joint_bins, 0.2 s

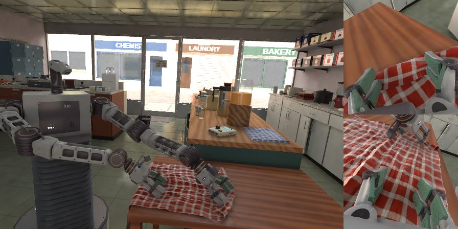R joints 77 -12 -88 45 -112 27 12, 731 321 781, 51 66 -54, 79 -61 0, 66. L joints 67 23 -29 27 12 -40 29, 922 543 776, 73 37 -58, 45 -89 -1, 100. Torso joints 159. Camera 1437 -128 1295, -80 56 -21, 56 83 5

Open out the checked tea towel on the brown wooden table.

128 128 128 128 128 128 128 150 128 128 128 128 128 128 128 227 128
